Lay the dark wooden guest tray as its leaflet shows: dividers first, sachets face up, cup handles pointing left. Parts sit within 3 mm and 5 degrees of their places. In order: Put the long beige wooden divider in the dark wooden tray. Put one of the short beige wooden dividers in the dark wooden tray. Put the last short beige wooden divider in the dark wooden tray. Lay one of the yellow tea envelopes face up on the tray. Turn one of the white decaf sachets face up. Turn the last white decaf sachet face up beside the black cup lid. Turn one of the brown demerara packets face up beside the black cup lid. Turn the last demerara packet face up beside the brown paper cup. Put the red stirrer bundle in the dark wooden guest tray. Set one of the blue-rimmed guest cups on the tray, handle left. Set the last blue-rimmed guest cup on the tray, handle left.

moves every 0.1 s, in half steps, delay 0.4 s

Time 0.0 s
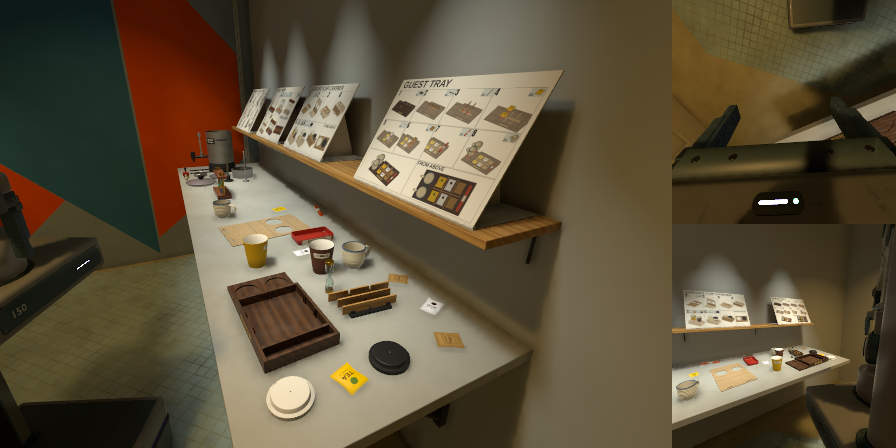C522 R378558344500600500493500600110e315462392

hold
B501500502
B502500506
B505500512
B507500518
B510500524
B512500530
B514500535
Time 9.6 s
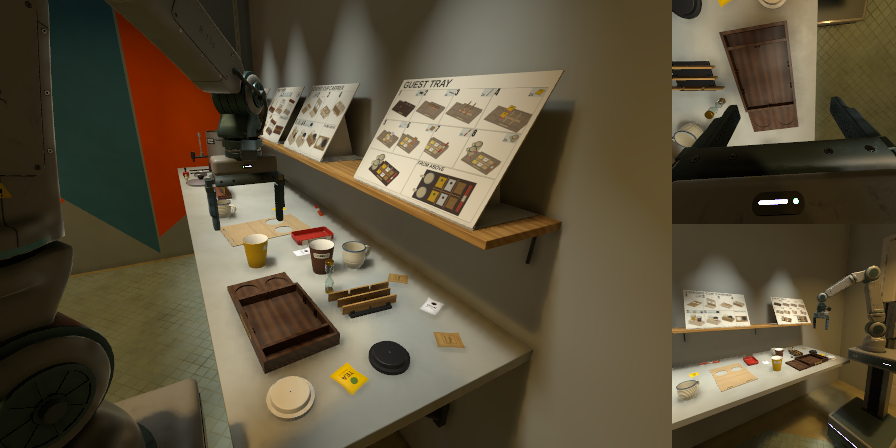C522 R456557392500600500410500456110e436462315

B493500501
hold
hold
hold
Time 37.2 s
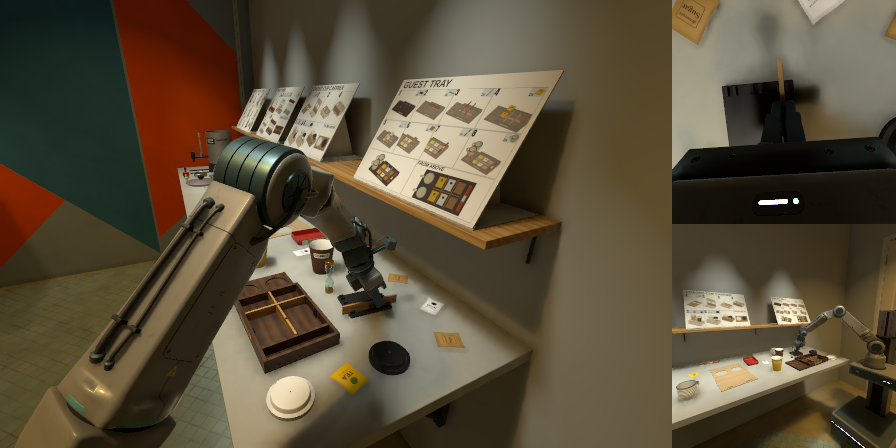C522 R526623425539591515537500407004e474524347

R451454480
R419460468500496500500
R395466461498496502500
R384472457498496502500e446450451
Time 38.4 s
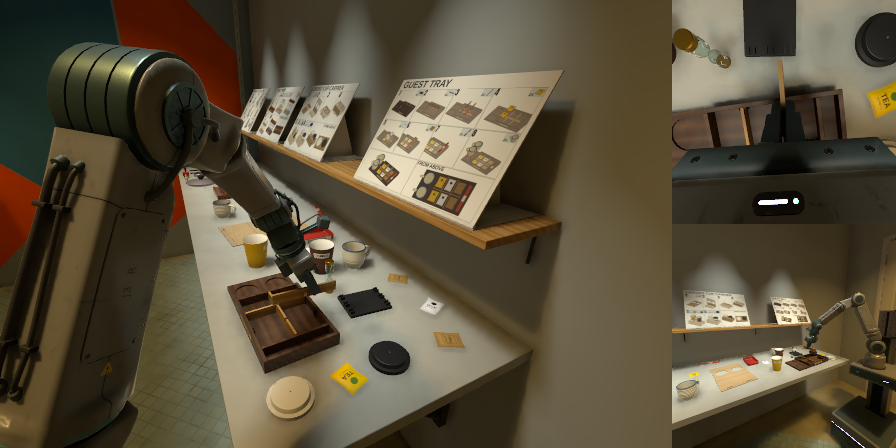C522 R481606407536591519546500411004e449502325

hold
R500502500
hold
hold
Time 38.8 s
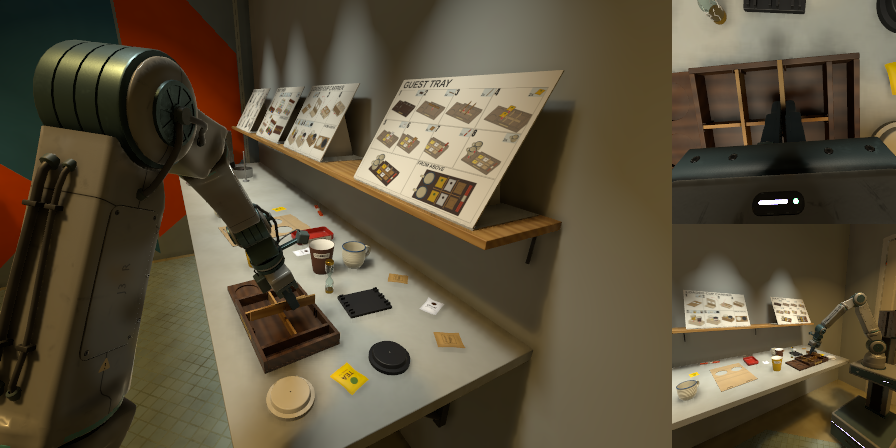C522 R474614405533592519550500413004e449503328

R500502502
R502506502
R504510503
R502512500
R500512500
R500512500
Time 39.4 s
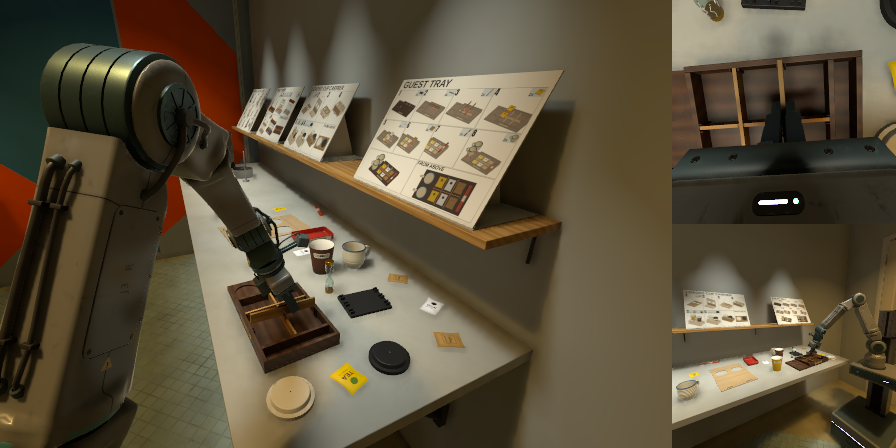C522 R474615406533592519550500413004e449503329

R502508500
R504504503
R504504503503500496500
R502506500503500493500
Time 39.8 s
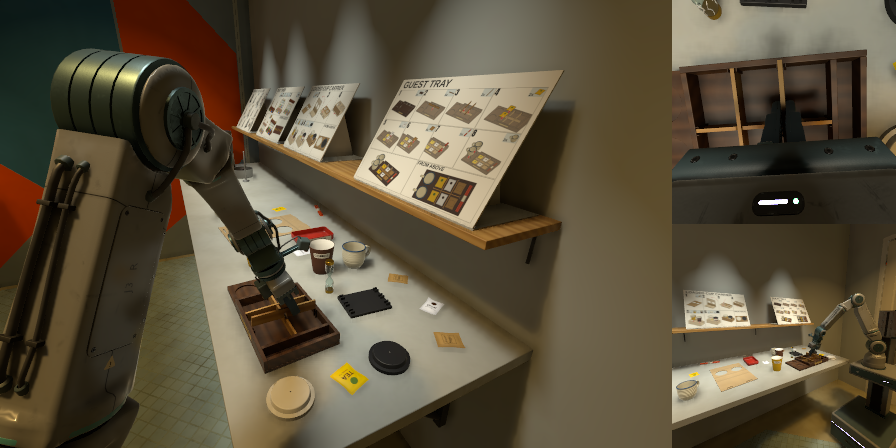C522 R474617406533592519550500413004e449504330

R500508500503500494500
R500510500
R500512500
R500512500500500498500
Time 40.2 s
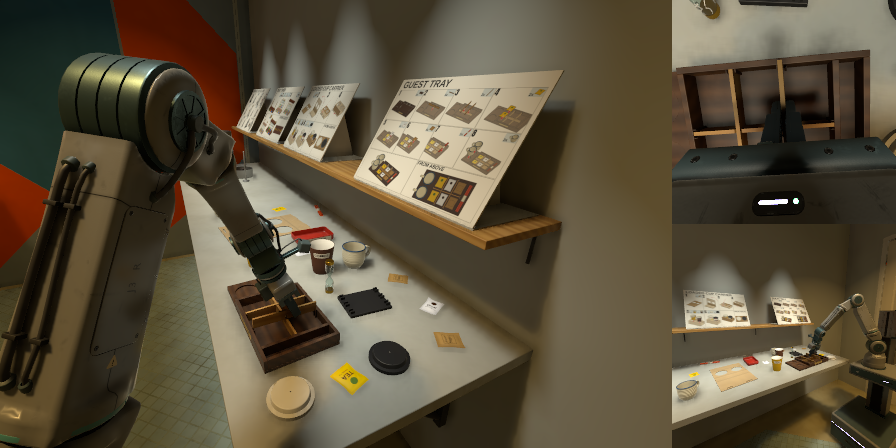C522 R474618406535592520550500413004e448504331

R500512500
R500512500
R500516500
R500512500
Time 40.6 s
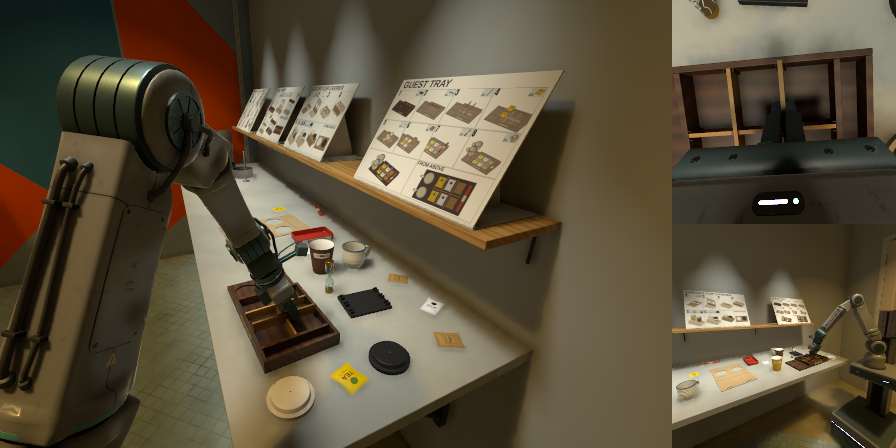C522 R475621406536591521550500413004e448505333

R500508498
hold
hold
R500500500500500500500
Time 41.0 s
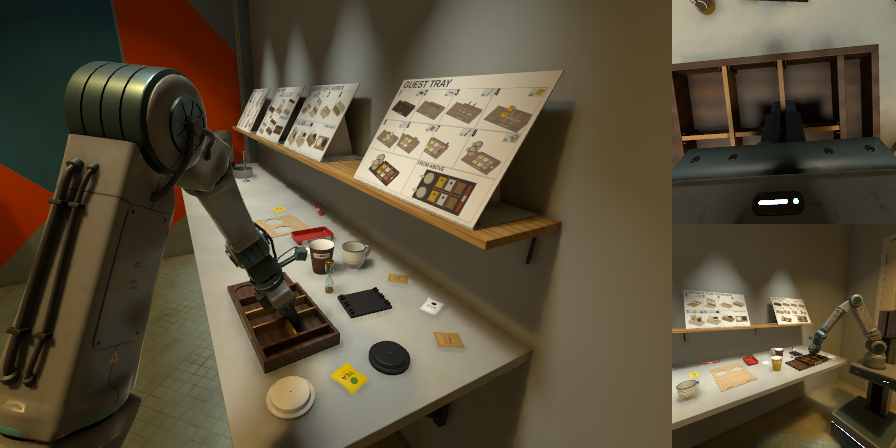C522 R475623406537591521550500413004e448506335

hold
hold
hold
R500500500500500500514
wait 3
R500498500
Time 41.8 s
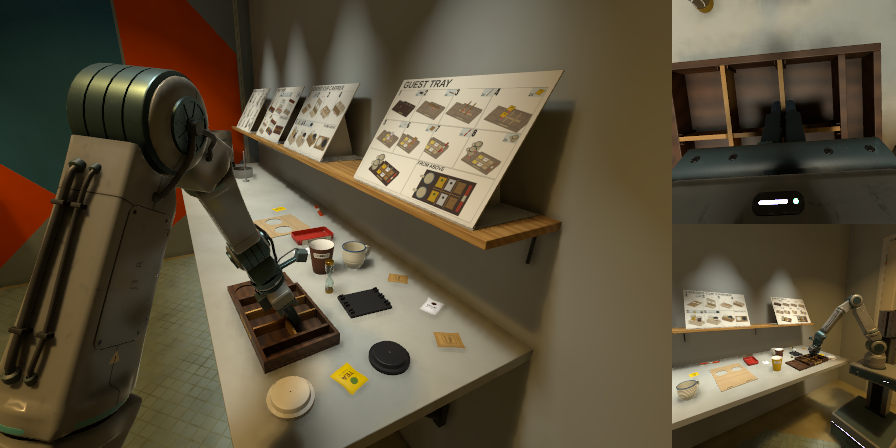C522 R475623406536591521550500413004e448506335

R500488500
R500476500
R500460498500502500500
R503448494500506502500
R511446484497520506500
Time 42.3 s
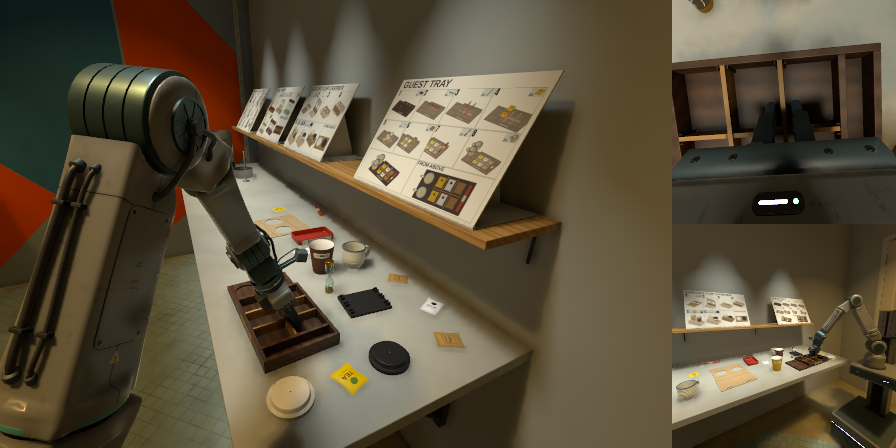C522 R475623406536591521550500413018e448505334

R522452472496536511500
R535464454495550515500
R546474440494560519540
R554486429496564522540
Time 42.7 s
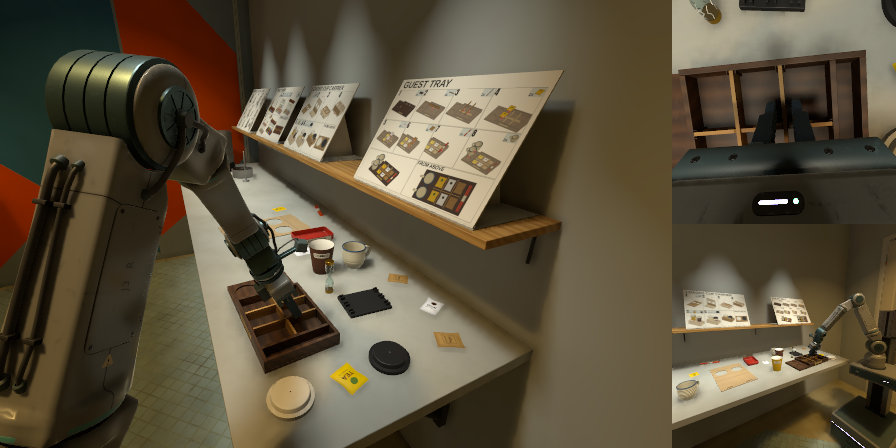C522 R475614405536591520547501412018e447502327

R562496424498562522540
R564504421500560520518
R564512421502560519500
R559518428506562520500
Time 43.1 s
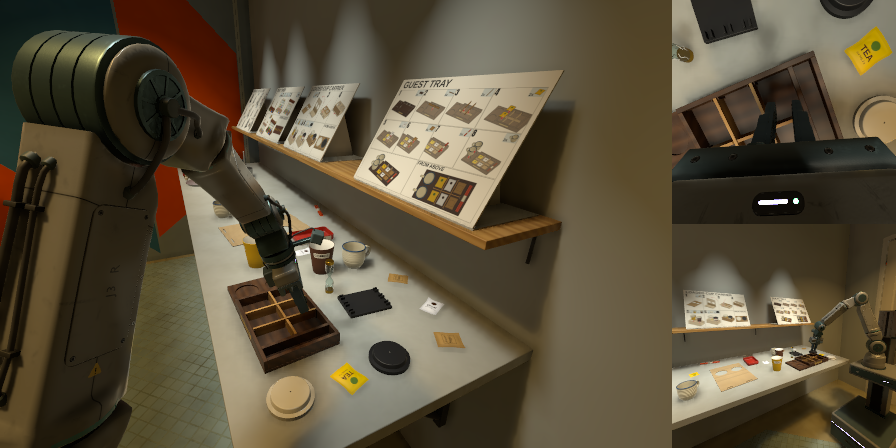C522 R483607395529596504510501401033e449501322

R553522437508562520500
R542528451509554516500
R532534463508544514500
R519534477506532509500
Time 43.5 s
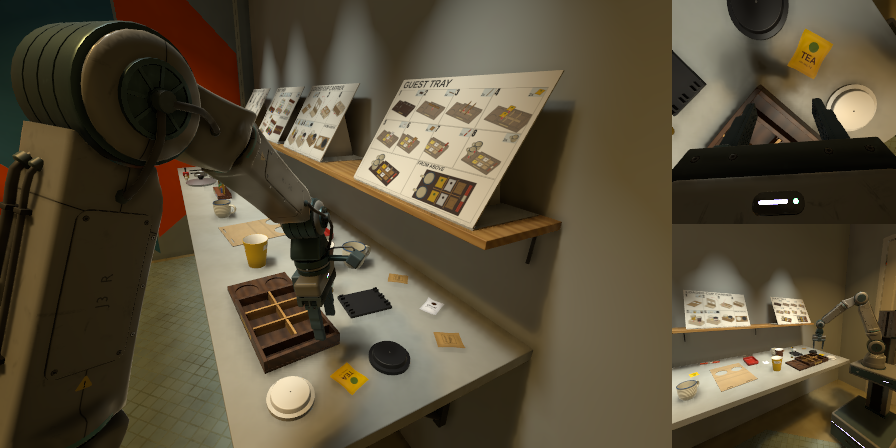C522 R496609378514599495466501406066e454500317

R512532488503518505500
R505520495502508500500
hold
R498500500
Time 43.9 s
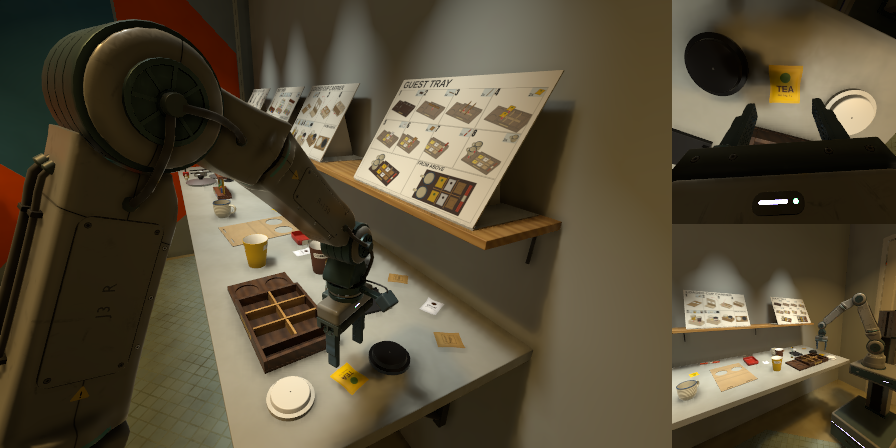C522 R504615368501600499434500425066e460501317

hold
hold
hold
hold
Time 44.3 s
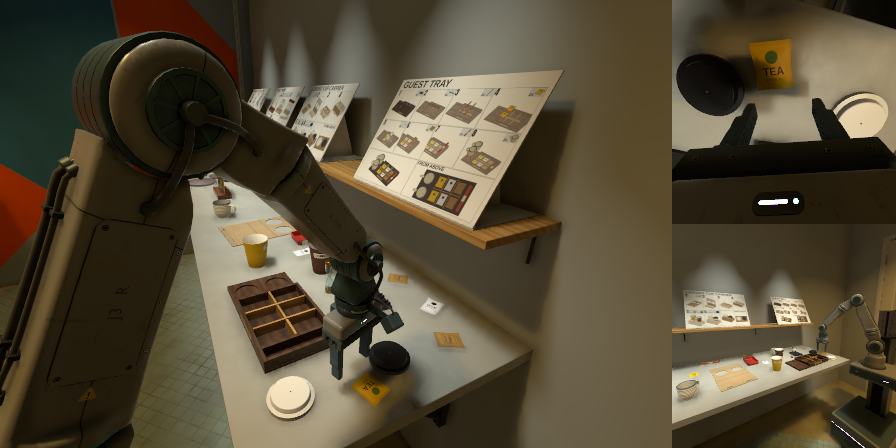C522 R505618367500600501429501429066e461502317

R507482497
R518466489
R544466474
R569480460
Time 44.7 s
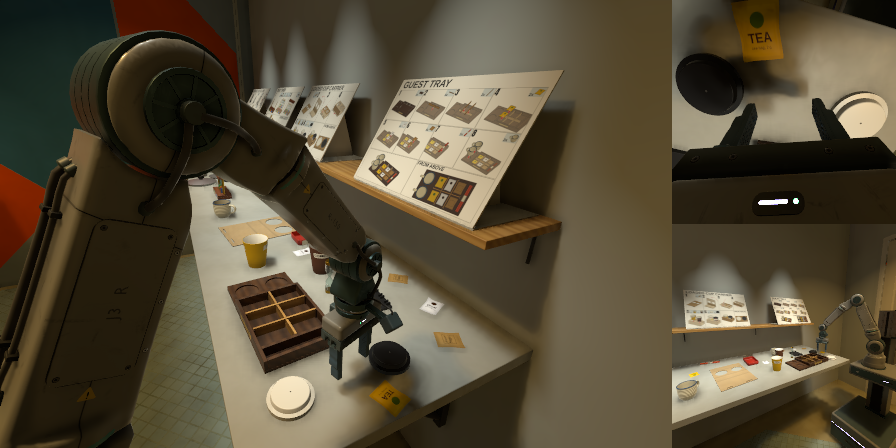C522 R505618367500600501430501429066e461502318

R575500458498502502500
R562516463
R541528477
R521530488
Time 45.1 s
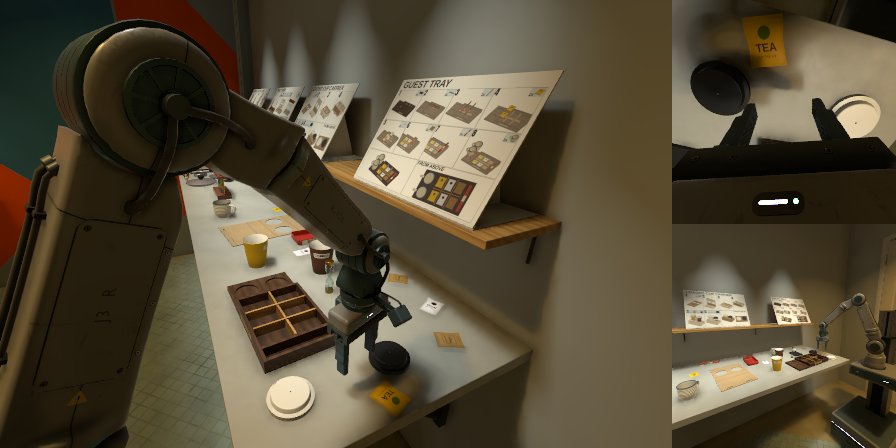C522 R511613364501600501430501429066e462501314

R507518495
hold
hold
hold
